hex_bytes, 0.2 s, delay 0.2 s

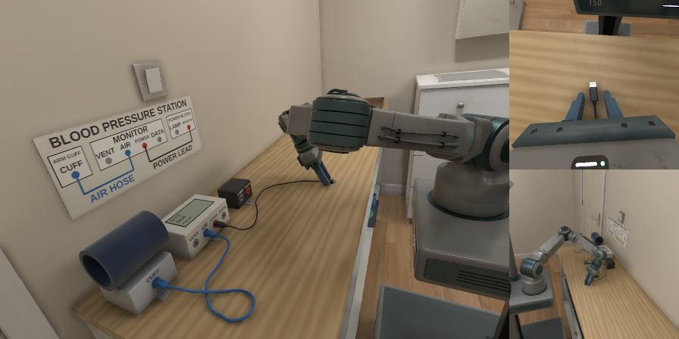R 184 395 776, 42 90 -13, -31 0 -95, 36. Base. Camera 1210, -5 39 92, 99 14 0

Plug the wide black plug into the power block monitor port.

800800800800800800FFF800800800
